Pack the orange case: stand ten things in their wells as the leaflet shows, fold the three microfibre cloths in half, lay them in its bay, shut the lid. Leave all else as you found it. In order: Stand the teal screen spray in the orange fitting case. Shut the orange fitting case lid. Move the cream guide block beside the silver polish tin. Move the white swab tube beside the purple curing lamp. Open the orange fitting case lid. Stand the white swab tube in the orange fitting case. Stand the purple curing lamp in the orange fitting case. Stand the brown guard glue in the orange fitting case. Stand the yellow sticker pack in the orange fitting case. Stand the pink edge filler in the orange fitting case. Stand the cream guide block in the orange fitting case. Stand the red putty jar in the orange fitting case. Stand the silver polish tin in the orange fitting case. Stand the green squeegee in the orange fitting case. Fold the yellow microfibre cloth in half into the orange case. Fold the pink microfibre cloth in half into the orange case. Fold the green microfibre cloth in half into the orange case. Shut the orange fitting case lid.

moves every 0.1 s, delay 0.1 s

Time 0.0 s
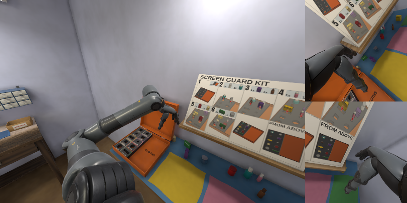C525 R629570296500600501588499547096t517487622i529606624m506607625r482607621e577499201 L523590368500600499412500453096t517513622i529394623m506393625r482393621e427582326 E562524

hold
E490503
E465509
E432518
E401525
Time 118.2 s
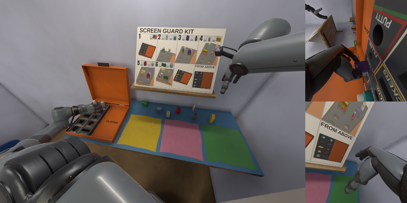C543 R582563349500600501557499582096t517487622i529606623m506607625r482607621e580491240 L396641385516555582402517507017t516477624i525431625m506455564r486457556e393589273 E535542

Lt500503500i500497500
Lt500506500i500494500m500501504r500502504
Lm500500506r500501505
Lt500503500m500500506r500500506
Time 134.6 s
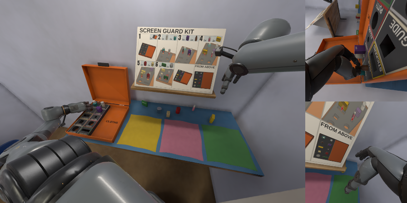C543 R582563349500600501557499582096t517487622i529606623m506607625r482607621e580491241 L378641388509560579404527490001t516467623i524445625m506456565r487458558e396590283 E535542

Li500499500
Lt500501500i500498500
Lt500502500i500497500
Lt500503500i500497500
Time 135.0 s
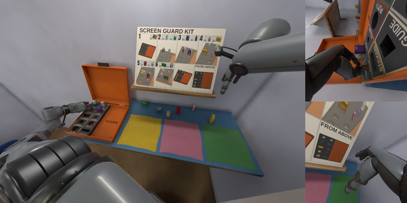C543 R582563349500600501557499582096t517487622i529606623m506607625r482607621e580491240 L378641388509560579404527490004t516469623i524442625m506456565r487458558e396590283 E535542

Lt500508500i501490500m500500504r500501503
Lt501512500i502486500m500500506r500501505
Lt501509500m500500506r500501506
Lt501504500m500500505r500501505
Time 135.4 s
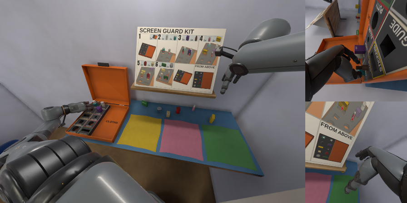C543 R582563349500600501557499582096t517487622i529606623m506607625r482607621e580491240 L378641388509560579404527490020t517480623i526430625m506456571r487459563e396590283 E535542

Lm500500504r500500504
hold
hold
hold
L500496497
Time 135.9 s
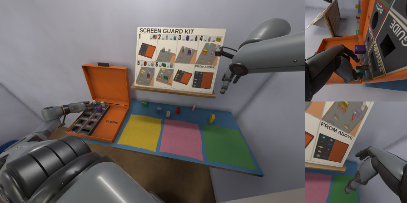C543 R582563349500600501557499582096t517487622i529606623m506607625r482607621e580491240 L378641388509560579404527490022t517480623i526427625m506456574r487459566e396590283 E535542

L499488493
L499482489
L501481487501502501500
L508483485503504501500
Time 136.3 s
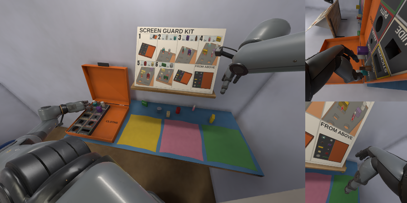C543 R582563349500600501557499582096t517487622i529606623m506607625r482607621e580491240 L378636385509560579404526490022t517480623i526427625m506456575r487459566e392587276 E535542

L518485483505506501500
L529487482505507502500
L539488481505507502500
L546490481505507502500
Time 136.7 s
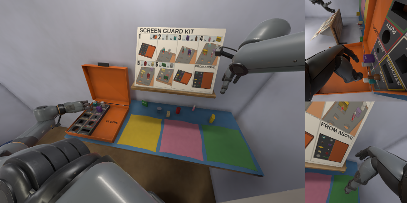C543 R583563349500600501557499582096t517487622i529606623m506607625r482607621e580491240 L388630378514556582403524500022t517480623i526427625m506456575r487459566e390585262 E535542

L550493482505507502500
L551495484505507501500
L549497487505507501500
L547499489504505501500
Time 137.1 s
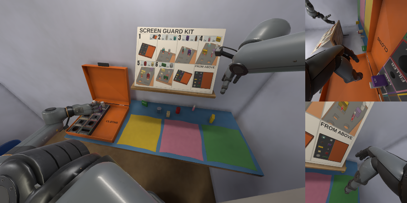C542 R582563349500600501557499582096t517487622i529606623m506607625r482607621e580491241 L409627370520550584403521511022t517480623i526427625m506456575r487459567e391586251 E535542

L544500491
L543501493501500500500
L543501494502499500500
L543501494502498500500
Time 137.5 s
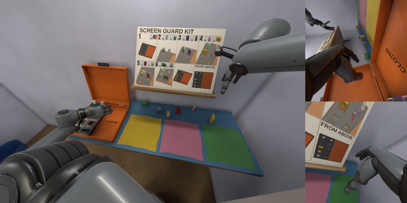C542 R582563349500600501557499582096t517487622i529606623m506607625r482607621e580491241 L427627367522548585403519514022t517480623i526427625m506456575r487459567e393588247 E535542

L543501494
L544501494501499500500
L544501495501498500500
L544501496
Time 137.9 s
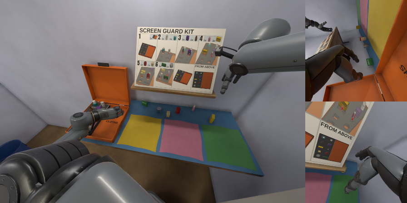C542 R582563349500600501557499582096t517487622i529606623m506607625r482607621e580491241 L448627365519546587402519511022t517480623i526427625m506456575r487459567e396592245 E535542

L544501496501499499500
L544502496501498500500
L545502496501498500500
L544501496501499500500
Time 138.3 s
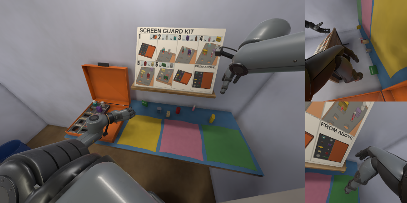C542 R582563349500600501557499582096t517487622i529606623m506607625r482607621e580491241 L468628363516544588402518509022t517480623i526427625m506456575r487459567e397595249 E535542

L544501496501499500500
L544501496501499500500
L544502496
L544501496500501499500
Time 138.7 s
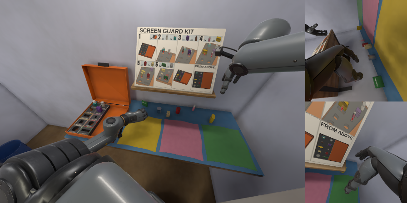C542 R582563349500600501557499582096t517487622i529606623m506607625r482607621e580491241 L487628362514543589402518507022t517480623i526427625m506456575r487459567e398598260 E535542

L544501497499503500500
L543501497498505500500e501491553
L543502498497506500500e506492552
L543502498497506500500e513496547
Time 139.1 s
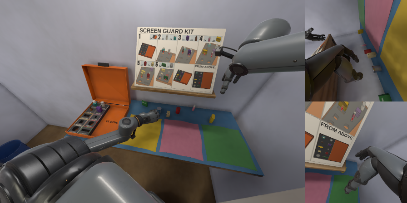C542 R582563349500600501557499582096t517487622i529606623m506607625r482607621e580491241 L506629360518544588402519511022t517480623i526427625m506456575r487459567e399596281 E535542

L543501497497505500500e518499544
L543501497497505500500e522502540
L543502498498505500500e525504536
L543502498498505500500e528504532
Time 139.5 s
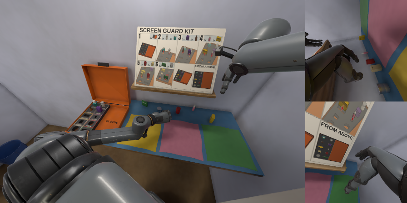C542 R582563349500600501557499582096t517487622i529606623m506607625r482607621e580491240 L525630359525548584403519518022t517480623i526427625m506456575r487459567e409597299 E535542

L544502498497506500500e530505529
L544502498497506499500e532506526
L543502498497505499500e533506524
L542502499497505500500
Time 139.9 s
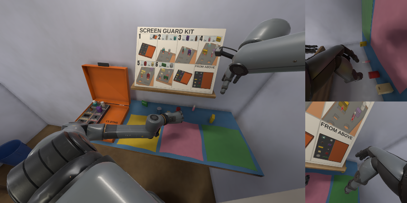C543 R582563349500600501557499582096t517487622i529606623m506607625r482607621e580491240 L544632359531550581405520524022t517480623i526427625m506456575r487459567e423600311 E535542

L543502500498505500500
L543503500497505500500
L543503500496504500500
L545502500495503501500
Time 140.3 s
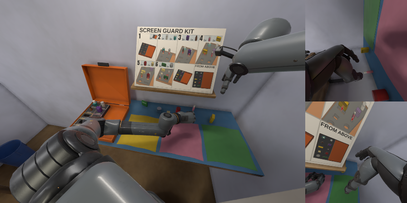C543 R582563349500600501557499582096t517487622i529606623m506607625r482607621e580491240 L563633359536554576407521530022t517480623i526427625m506456575r487459567e439602319 E535542

L548502500493502502500
L550502500492501502500
L551502501491500502500
L549503502491500502500
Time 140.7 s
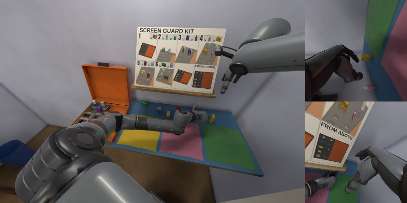C543 R582563349500600501557499582096t517487622i529606623m506607625r482607621e580491240 L585635359536562569407521530022t517480623i526427625m506456575r487459567e461598325 E535542

L546503504491500502500
L540505506491500502500
L533507509491500501500
L524510512494500501500
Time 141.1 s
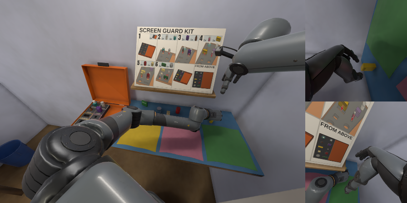C542 R582563349500600501557499582096t517487622i529606623m506607625r482607621e580491240 L602637361534571562406522527022t517480623i526427625m506456575r487459567e476594326 E535542

L514515514497500501500
L507517513
L504515511
L502511506
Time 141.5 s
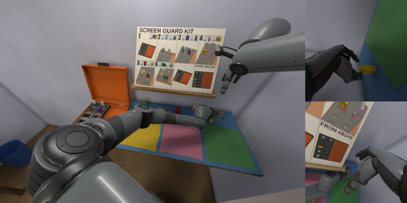C543 R582563349500600501557499582096t517487622i529606623m506607625r482607621e580491240 L610643367533575558406522526022t517480623i526427625m506456575r487459567e489591323 E535542

L501505502
hold
hold
L498500500t500497500i500504500
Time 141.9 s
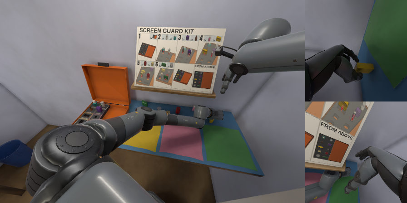C542 R582563349500600501557499582096t517487622i529606623m506607625r482607621e580491240 L611645368533575558406522526022t517480623i526427625m506456575r487459567e490592322 E535542

L497500500t500495500i500506500
hold
Lt500496500i500506500
Lt500496500i500506500
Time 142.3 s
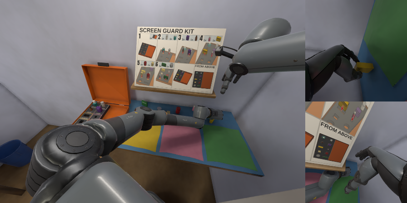C543 R582563349500600501557499582096t517487622i529606623m506607625r482607621e580491240 L610645368533575558406522526014t517475623i525434625m506456575r487459567e490592322 E535542

Li500506500
Lt500496500i500506500
Lt500496500i500506500
Lt500496500i500506499
